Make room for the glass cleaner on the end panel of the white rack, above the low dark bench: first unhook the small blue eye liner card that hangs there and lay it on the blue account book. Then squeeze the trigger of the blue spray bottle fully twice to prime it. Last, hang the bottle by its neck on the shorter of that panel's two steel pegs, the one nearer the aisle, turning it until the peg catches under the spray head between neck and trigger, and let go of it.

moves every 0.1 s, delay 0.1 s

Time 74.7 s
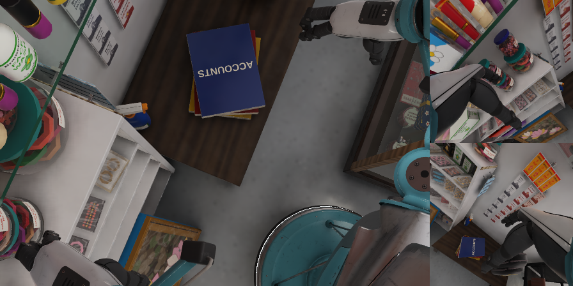C582 R548681312500600500408500538096t515488623i521606624m504606625e625677322 L464640235500600500592500462096t515512623i521394624m504394625e495636167

hold
R495502499501497501500t500506501i500494501m500494500 L511500495
R488505498504493503500t500511501i500489501m500488500 L528500488
R482509497506489505500t500511501i500488501m500488500 L529500488
R477511496508486506500t500512500i500488500m500488500 L515500494
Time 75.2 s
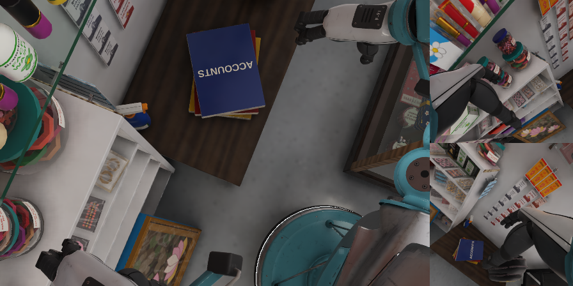C582 R543683311496600505404495529083t515498624i521595626m504596625e622680324 L473640231500600500592501462096t515512623i521394624m504394625e494634162

R473513496509484506500t500512500i500489500m500488500
R473513496509484506500t500512500i500489500m500488500
R474512495508484507500t500513500i500489500m500488500
R474512495508484507500t500511500i500489500m500488500
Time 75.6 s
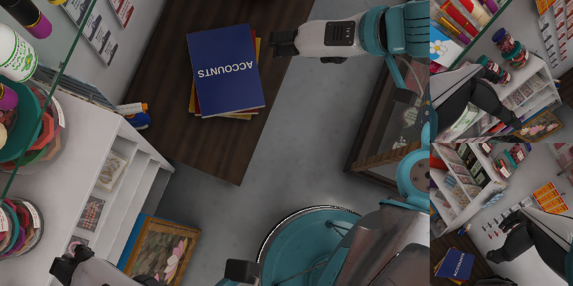C582 R531688310484598515401484504055t515511624i521582626m504582625e619684327 L474640231500600500592500462096t515512623i521394624m504394625e494634162

R473513496508484507500t500510500i500494500m500493500
R473513496508484507500t500502500i500494500m500495500
R474512496509484507500t500502500m500497500
R474513496509484507500t500499500i500498500m500499500
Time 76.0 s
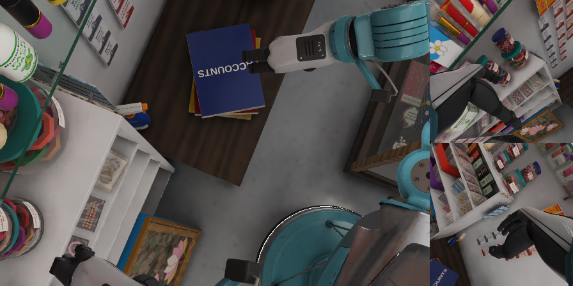C582 R519694309471593522406475478040t515519624i521573626m504574625e616686328 L474640231500600500592500462096t515512623i521394624m504394625e494634162

R474513497508483507500t501512498i500492498m500496499
R474513497508484507500t500502500i500499500m500499500
R474513497508484507500t500508499i500495499m500497499
R474513497509484507500t499497501i500504501m500501501
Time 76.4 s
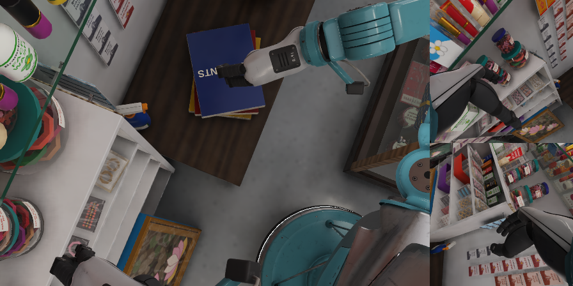C582 R507699307456586525417471452031t515524624i521569625m504571625e612689330 L474640231500600500592500462096t515512623i521394624m504394625e494634162

R474513497509484507500m500501500
R474513497508484507500
R473513497508484507500t500498500i500501500
R473514497509484507500
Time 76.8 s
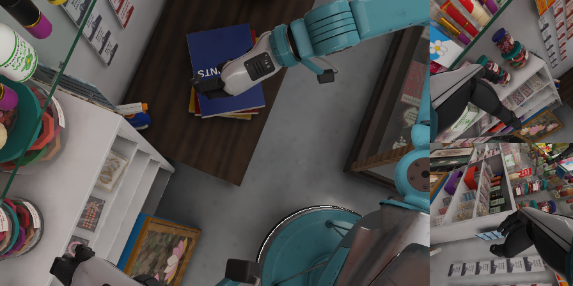C582 R495705306442578522434471430035t515522625i521572626m504572625e603695333 L474640231500600500592500462096t515512623i521394624m504394625e494634162

R474514498509484507500
R474513498509484507500
R474513498509484507500
R473514497509484507500
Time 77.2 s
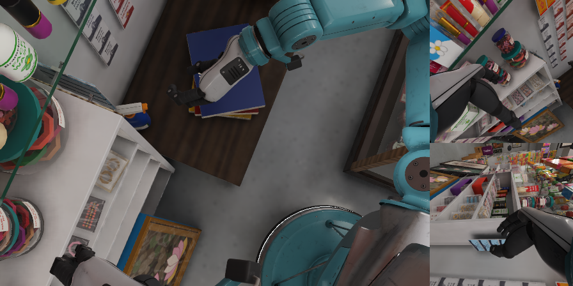C582 R483710305429569516456476413035t515522624i521572625m504572625e592703334 L474640231500600500592500462096t515512623i521394624m504394625e494634162

R473513498508484507500e471518498
R473513498509484506500
R473512498509484507500
R473513498509484507500
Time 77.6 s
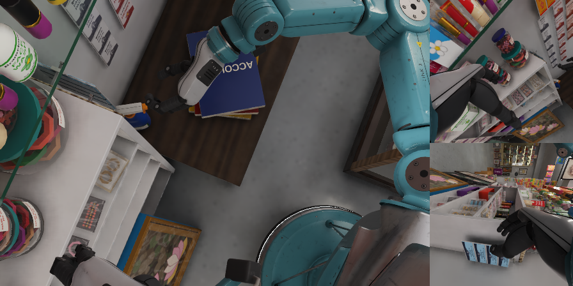C582 R471716303420560506481484403035t515522624i521572625m504572625e578712333 L474640231500600500592500462096t515512623i521394624m504394625e494634162

R473514499509484507500
R473513499509484507500
R476511498508486506500
R481509498507490505500
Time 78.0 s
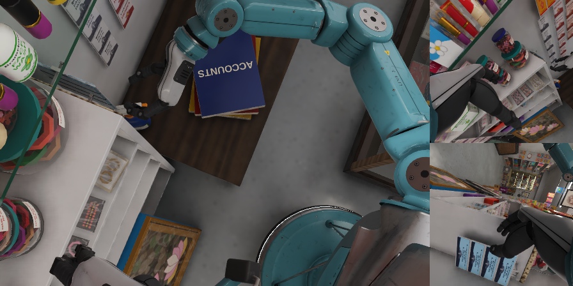C582 R459721302415552493506496400035t515522624i521572625m504572625e563717328 L474640231500600500592500462096t515512623i521394624m504394625e494634162

R489506499504494503500
hold
R499500500
hold
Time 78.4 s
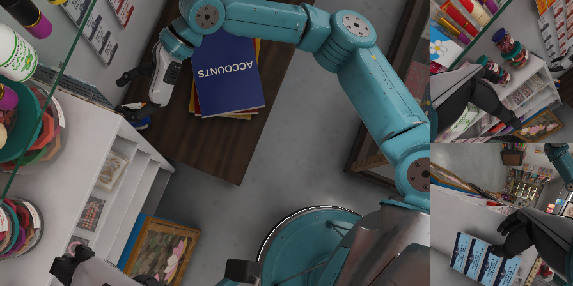C582 R456722302414550490511500401035t515522624i521572625m504572625e559718326 L474640231500600500592500462096t515512623i521394624m504394625e494634162

R500500500
R497500501
R491499502
R486499502
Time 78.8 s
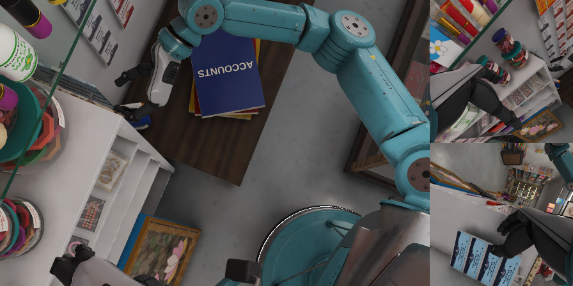C582 R455722302414550490511499401035t515522624i521572625m504572625e557718326 L474640231500600500592500462096t515512623i521394624m504394625e494634162

R483499503
R482500504
R483500506
R486500506
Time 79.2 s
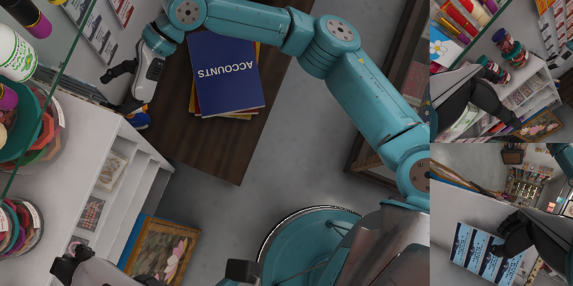C582 R447722304414550490511499401035t515522624i521572625m504572625e550716323 L474640231500600500592500462096t515512623i521394624m504394625e494634162

R489499504
R493500502
hold
hold
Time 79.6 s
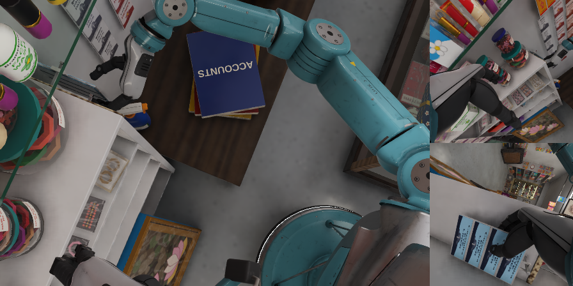C582 R444722305414550490511500401035t515522624i521572625m504572625e546715321 L474640231500600500592500462096t515512623i521394624m504394625e494634162

Rt500501500i500499500
Rt500505500i500495500m500496500
hold
Rt500505500i500495500m500496500
Rt500504500i500495500m500496500
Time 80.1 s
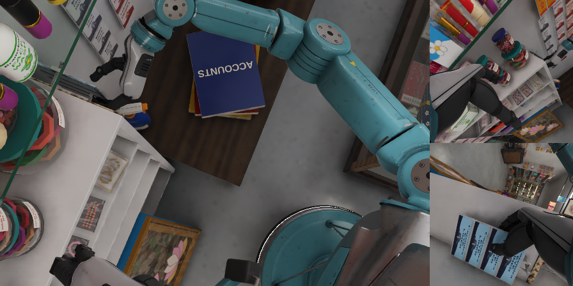C582 R444722305414550490511500401026t515526624i521567625m504569625e546715321 L474640231500600500592500462096t515512623i521394624m504394625e494634162

Rt500504500i500495500m500496500
Rt500504500i500495500m500496500
Rt500504500i500495500m500495500
Rt500504500i500495500m500496500
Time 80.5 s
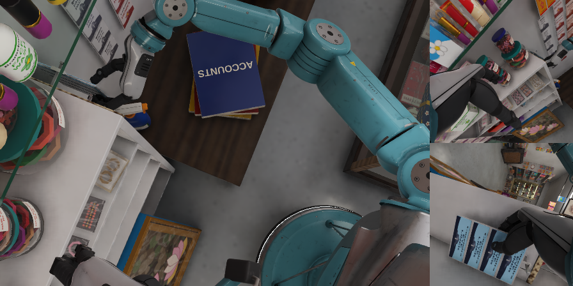C582 R444722305414550490511500401017t515531624i521561626m504564625e546715321 L474640231500600500592500462096t515512623i521394624m504394625e494634162

Rt500504500i500494500m500495500
Rt500504500i500494500m500495500
Rt500504500i500494500m500495500
Rt500505500i500494500m500495500
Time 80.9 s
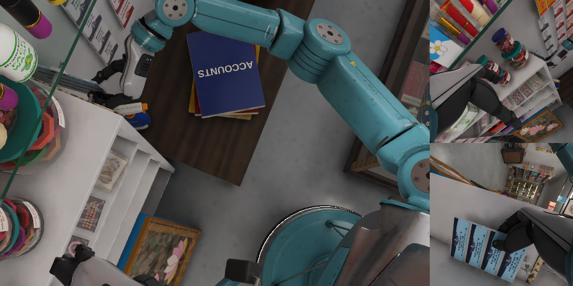C582 R444722305414550490511500401007t515535625i521555626m504558625e546715321 L474640231500600500592500462096t515512623i521394624m504394625e494634162

Rt500500499i500499499m500495500
Rt500500499m500495500
Rt500503499i500497499m499500500
Rt501510498i499492498m500500499
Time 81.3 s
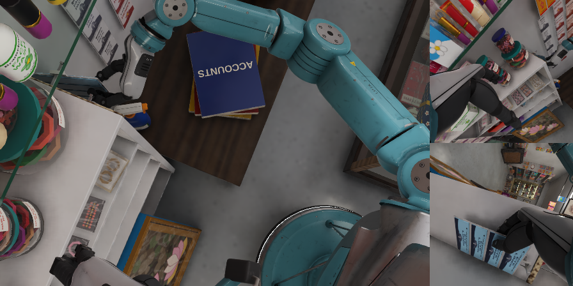C582 R444722305414550490511500401004t515534624i521554626m504553625e546715321 L474640231500600500592500462096t515512623i521394624m504394625e494634162

Rt501516496i499488497m500498498
Rt502518494i499486495m501496498
R500498500
R500496501
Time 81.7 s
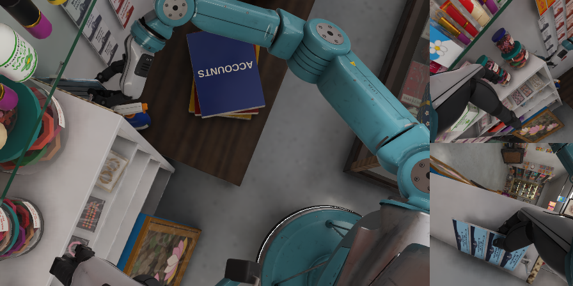C582 R444722305414550490511499401001t515537625i522552626m504553625e546715321 L474640231500600500592500462096t515512623i521394624m504394625e494634162

R501494502
R502493505t501517494m500496498
R504495510e503493504
R507498516
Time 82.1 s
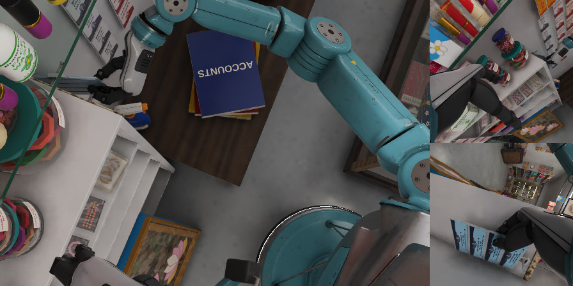C582 R445719308414550490511500401001t515537625i523552626m505554625e547713322 L474640231500600500592500462096t515512623i521394624m504394625e494634162

R510499523
R512500529
R515507530504500499500
R520517528509500498500
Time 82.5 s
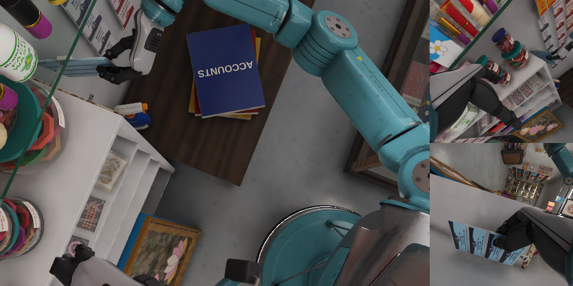C582 R450720319414550491511502401001t515537625i523552626m504554625e550711324 L474640231500600500592500462096t515512623i521394624m504394625e494634162

R524527522513500496500
R525533515515500495500
R525536510517500495500t503517494m500495497
R525537509518500495500e529503510
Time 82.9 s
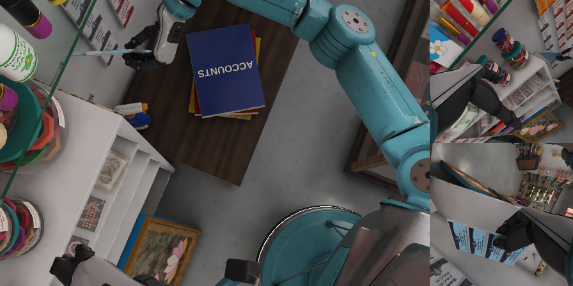C582 R461734327417556503512523403001t515537625i523552626m504554625e560714328 L474640231500600500592500462096t515512623i521394624m504394625e494634162

R525538508518500494500
R525538508518500494500
R525537509517500495500
R525537509517500495500
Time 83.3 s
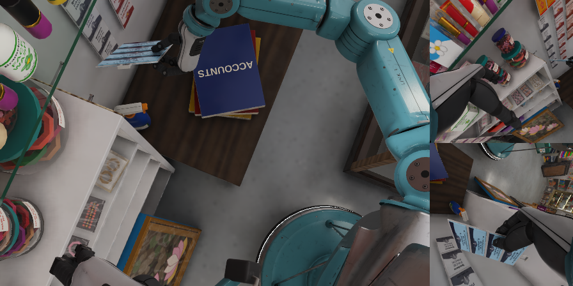C582 R472751331422560519514547413001t515537625i523552626m504554625e572715331 L474640231500600500592500462096t515512623i521394624m504394625e494634162

R524538509518500494500
R524538508518500494500
R525537509517500495500
R525538509517500495500
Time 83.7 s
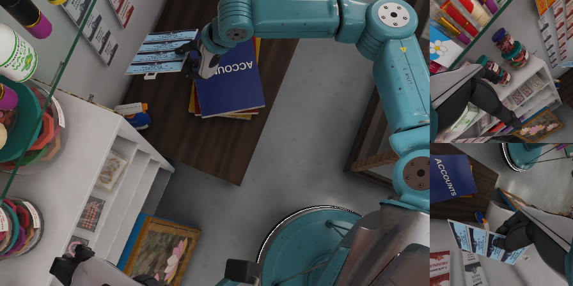C582 R483767336427559535519567428001t515537625i523551626m504554625e581717332 L474640231500600500592500462096t515512623i521394624m504394625e494634162

R525538508518500495500t504517494
R525538508518500495500
R525538509518501494500
R525539509518501494500
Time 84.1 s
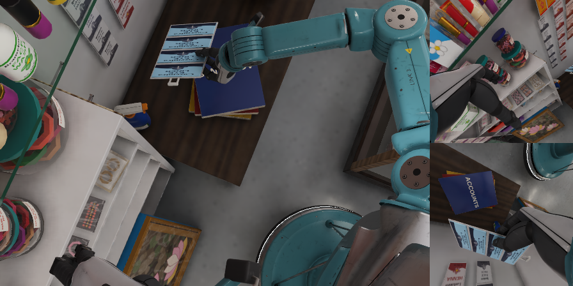C582 R494784340432553551525582448001t515537625i523552626m504554624e586719331 L474640231500600500592500462096t515512623i521394624m504394625e494634162

R524539509518500495500
R525538509518500495500
R525538509518500495500
R525539509517500495500
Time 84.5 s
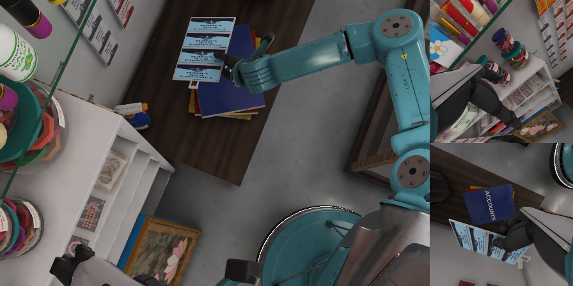C582 R505800344436543563532590471001t515537625i523552626m504554624e588726328 L474640231500600500592500462096t515512623i521394624m504394625e494634162

R522535508516501495500e497517492
R517527506513501496500e496515492
R510516504508500498500
R506507502
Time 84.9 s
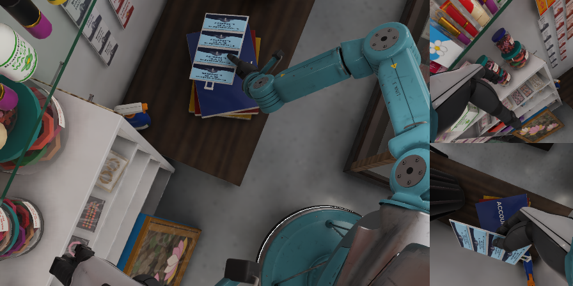C582 R513812348438534571537592488001t515537625i523552626m504554624e587732325 L474640231500600500592500462096t515512623i521394624m504394625e494634162

hold
R500500500
hold
R500503500 L499502500e497504502
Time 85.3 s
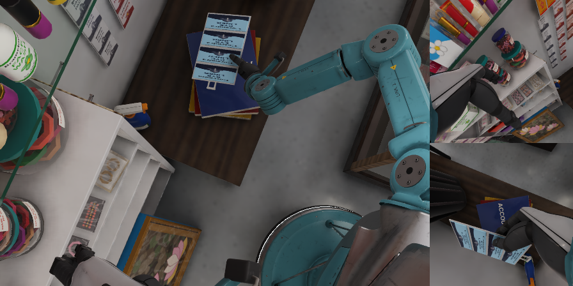C582 R513812348438534571537592488001t515537625i523552626m504554624e587732325 L474640231500600500592500462096t515512623i521394624m504394625e494634162

R500509500500500499500e499510500 L498509501e490515507
R500517500t505518494e500518501 L497517502e484526511
R500524500e499523502 L496524502499500499500e482530510
R500527500e498525501 L498528501e484527503
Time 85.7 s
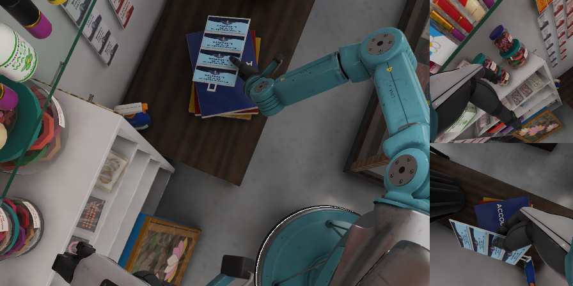C582 R513819348439535571538592488001t516537625i523552626m504554624e587739325 L472647231501600500592499462096t515512623i521394624m504394625e488644165

R500524500e499523501 L500524500e489521499
R501520500e499520502 L500520499e493517498
R501517500e500518504 L500518500e495516499
R500519500e499520504 L500519500e495517499
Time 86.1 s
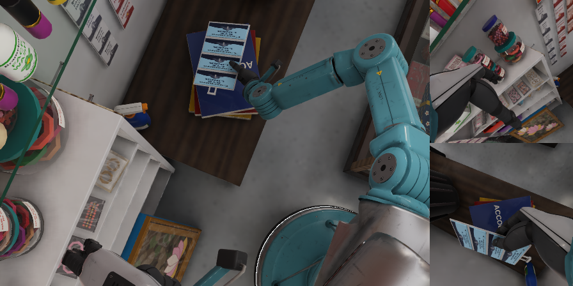C582 R513829348439535571538592488001t516537625i523552626m504554624e586748326 L472657231501600499592499462096t515512623i521394624m504394625e484652165

R500521500e498521503 L500520500e494518499
R500519500e499519504 L501519500e495517499
R500518500e499519504 L502519499e495517498
R500519500e499520503 L502519499e495517498
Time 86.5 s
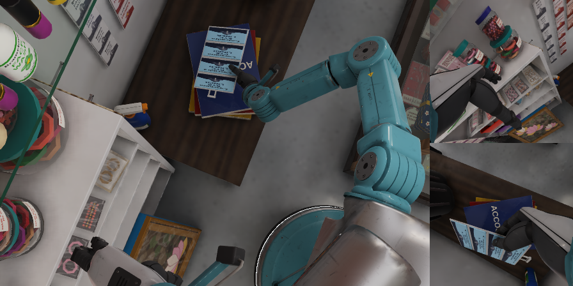C582 R513838348439535571538592488001t516537625i523552626m504554624e586757327 L473666231501600499592499462096t515512623i521394624m504394625e482660164

R499515500e500518504 L502515499500500500500e497515499
R499507501e501512505 L504507499e501510500
R499501501501500501500 L503501499501500501500
L502499499
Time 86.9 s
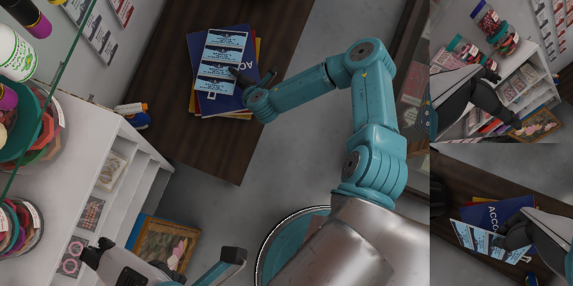C582 R513842348438534571538592488001t516537625i523552626m504554624e586762329 L473669231500600500592500462096t515512623i521394624m504394625e482664164

L501500499500500500500
hold
hold
R496509502498502501500
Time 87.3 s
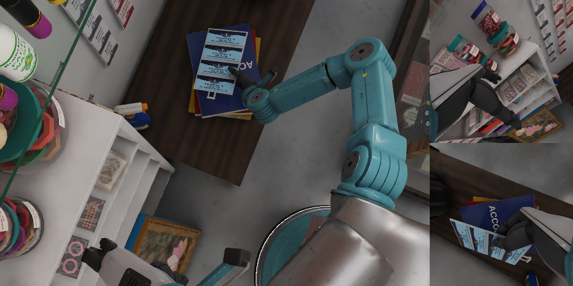C582 R513842348438534571537592489001t516537625i523552626m504554624e586762329 L474669231500600500592500462096t515512623i521394624m504394625e482664164

R491517505496503501500
R490520505496503501500
R493518504497502501500
R496514502498501501500
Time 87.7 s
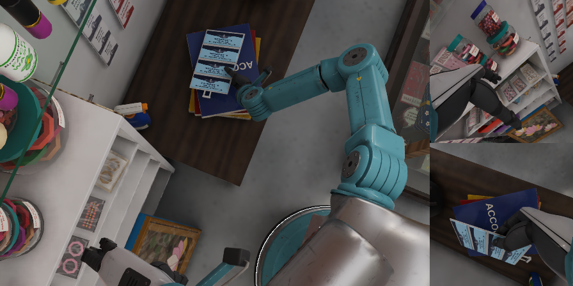C582 R509849350441536572535592483001t516537625i523552626m504554624e582767326 L474669231500600500592500462096t515512623i521394624m504394625e482664164

R499510501
R500506500
hold
hold
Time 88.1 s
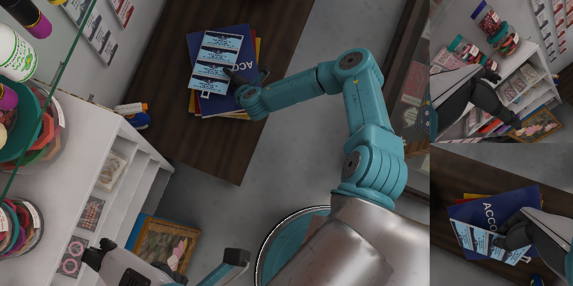C582 R509852350441536572535592482001t516537625i523552626m504554624e581769325 L474669231500600500592500462096t515512623i521394624m504394625e482664164

hold
R501500500t502509497i498493497m500498499
R503500499t500501500i500499500m500499500
R511500496t500499500i500501500m500501500
R521499494t500499500i501502500m500502500
R528498492t501498500i500502500m500503500
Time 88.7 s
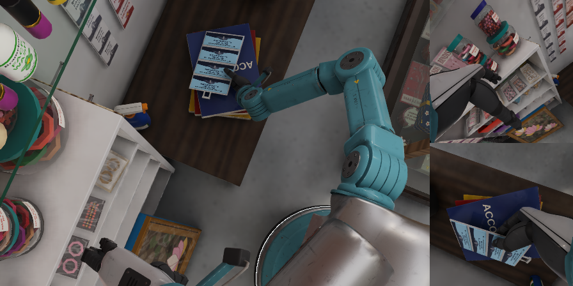C582 R512852349441537572535592482004t515534625i523552626m504555625e585767326 L474669231500600500592500462096t515512623i521394624m504394625e482664164

R529494491499501500500t501498500i501506501m500503500
R521479493496507501500t501493499i500516499m500509500
R511463496494512503500t500488499i500523497m500514501
R499457497492515504500t499485499i499522497m500518500
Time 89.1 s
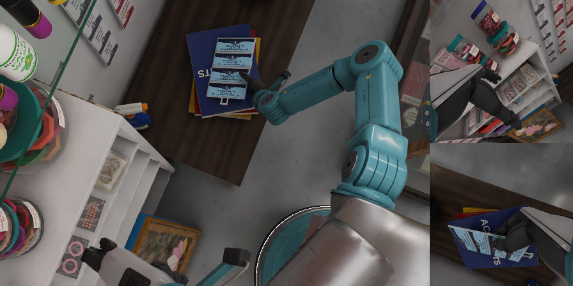C582 R523846346445539574532592476015t516530625i523559627m504561625e591758330 L474669231500600500592500462096t515512623i521394624m504394625e482664164

R489459496491517504500t499484499i499519499m500519500
R479467494491517504500t499483500i499516501m500518500
R472475491491517505500t500482500i499515501m500518500
R468480490492517505500t500481500i500516500m500518500
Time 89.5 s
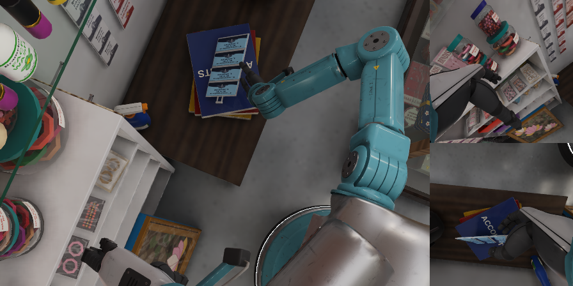C582 R518830344461546580518589458058t515510624i521584625m504584625e588755332 L474669231500600500592500462096t515512623i521394624m504394625e482664164

R468481490492517504500t500482499i500514501m500518500
R468481490491517504500t500486499i500515499m500514500
R469481491491517504500
R469481491491516504500
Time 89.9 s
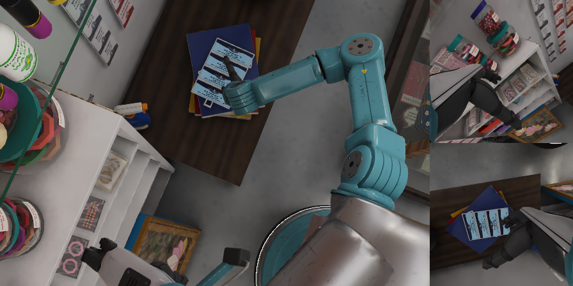C582 R505822339479554581500583444096t515489623i521603625m504605625e577762330 L474669231500600500592500462096t515512623i521394624m504394625e482664164

R469482491491516505500
R469483491492517505500
R470484492491517504500
R471486492490516505500
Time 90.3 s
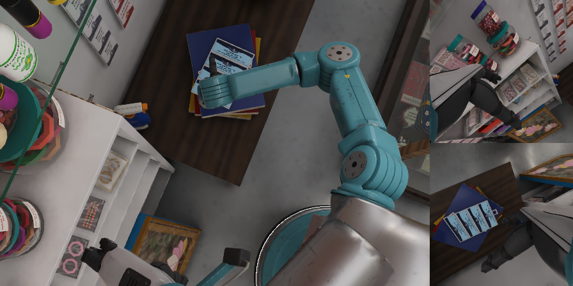C582 R492815335495564577479574436096t515488623i521605624m504606625e563767327 L474669231500600500592500462096t515512623i521394624m504394625e482664164

R473489492490515505500
R475492493490515505500
R476494494490515505500
R477496495489515505500
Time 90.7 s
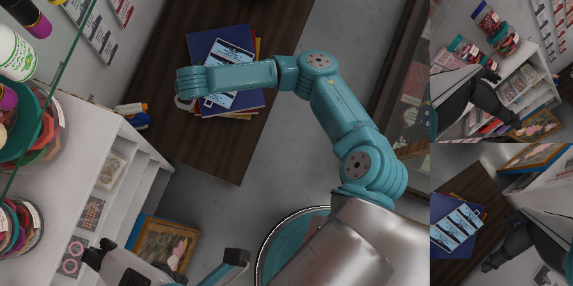C582 R481811332507575566459562433096t515488623i521605624m504606625e553768323 L474669231500600500592500462096t515512623i521394624m504394625e482664164

R478499495488514505500
R479501495489514506500
R480503495489514506500
R481503496488514506500
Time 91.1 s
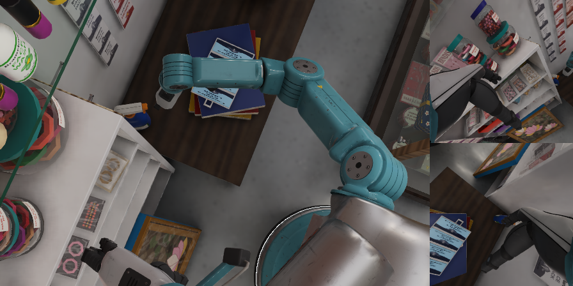C582 R472811329513586549440547435096t515488623i521605624m504606625e546769319 L474669231500600500592500462096t515512623i521394624m504394625e482664164

R481503496488514506500
R481503496488514506500
R481503496488513506500
R481503496488513506500
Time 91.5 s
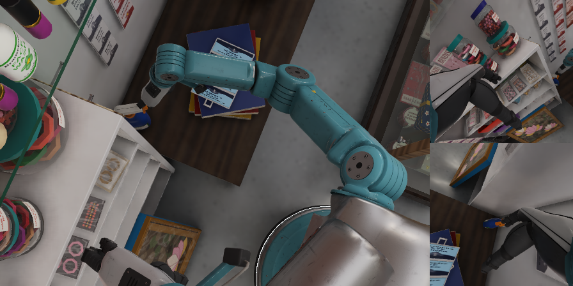C582 R463812326514595529424529442096t515488623i521605624m504606625e541770316 L474669231500600500592500462096t515512623i521394624m504394625e482664164

R481503496489514506500
R482504496489514506500
R482504496488514506500
R482504496488514506500
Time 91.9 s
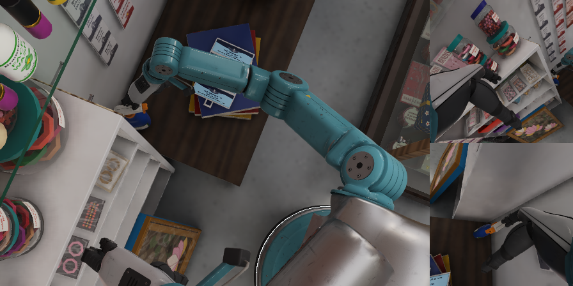C582 R455814324510599510411513456096t515488623i521605624m504606625e537771312 L474669231500600500592500462096t515512623i521394624m504394625e482664164

R482504496488514506500
R482504495488514506500
R483504496489514506500
R485503496491511505500
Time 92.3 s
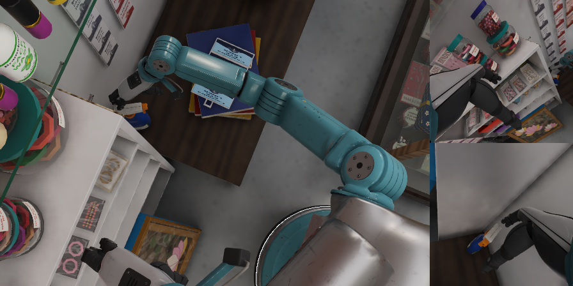C582 R447816321501599490403498475096t515488623i521605624m504606625e535773309 L474669231500600500592500462096t515512623i521394624m504394625e482664164

R489503497493508503500
R494501498496505502500
hold
hold
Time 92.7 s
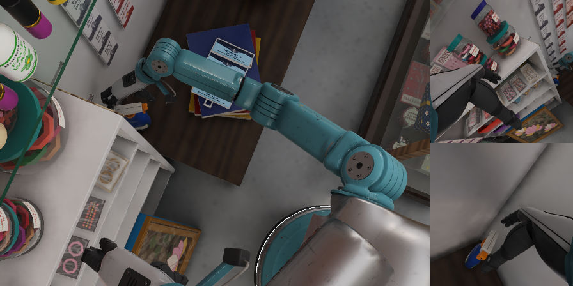C582 R443817320495598481401493486096t515488623i521605624m504606625e534773307 L474669231500600500592500462096t515512623i521394624m504394625e482664164

hold
R500508499
R499516498
R499521497
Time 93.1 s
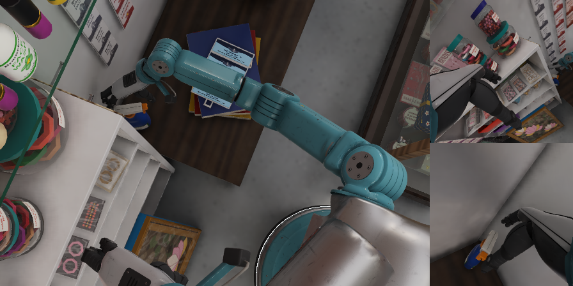C582 R443819320495598482401493486096t515488623i521605624m504606625e533774306 L474669231500600500592500462096t515512623i521394624m504394625e482664164

R499523497
R499520497
R499515498
R499510498
